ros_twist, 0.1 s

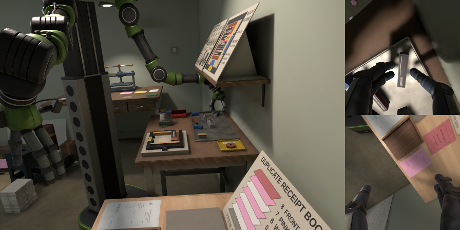R 529 -682 253, 0 0 -100, 100 0 0, 126, tips 0 -75 146, 12 74 147, -12 74 147. L 512 516 30, -5 0 -100, 99 -12 -5, 30, tips 0 24 145, 12 -23 147, -12 -23 147. Base. Camera 1013 -891 473, -50 82 -29, 86 50 -7

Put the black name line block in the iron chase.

right_twist: {linear: {x: 0.000, y: 0.000, z: 0.000}, angular: {x: 0.00, y: 0.00, z: 0.00}}
right_gripper: {position: 0.126}
right_thumb: {thumb_x: 0.000, thumb_y: 0.000, thumb_z: 0.000}
right_index: {index_x: 0.000, index_y: 0.000, index_z: 0.000}
right_middle: {middle_x: 0.000, middle_y: 0.000, middle_z: 0.000}
left_twist: {linear: {x: 0.000, y: 0.000, z: 0.000}, angular: {x: 0.00, y: 0.00, z: 0.00}}
left_gripper: {position: 0.024}
left_thumb: {thumb_x: 0.000, thumb_y: -0.038, thumb_z: 0.000}
left_index: {index_x: 0.000, index_y: 0.046, index_z: 0.001}
left_middle: {middle_x: 0.000, middle_y: 0.048, middle_z: -0.009}
cmd_vel: {linear: {x: 0.000, y: 0.000}, angular: {z: 0.00}}
